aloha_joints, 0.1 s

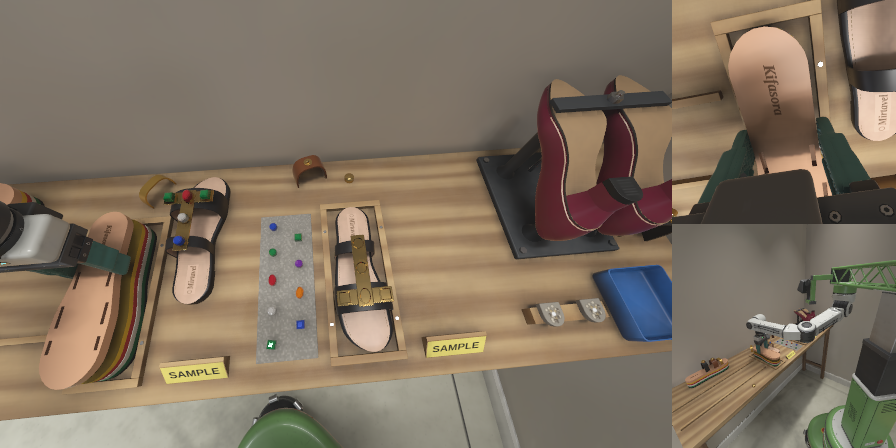R joints -129 79 81 73 -77 -95 13, 330 570 73, 1 0 -100, 71 -71 0, 60. Torso joints 402. Base. Head 40 66. Camera 488 233 440, 31 26 -91, 64 -77 0
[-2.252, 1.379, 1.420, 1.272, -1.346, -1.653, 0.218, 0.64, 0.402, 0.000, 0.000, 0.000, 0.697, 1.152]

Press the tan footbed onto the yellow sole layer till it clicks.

[-2.252, 1.371, 1.424, 1.273, -1.337, -1.646, 0.219, 0.52, 0.402, 0.000, 0.000, 0.000, 0.697, 1.152]
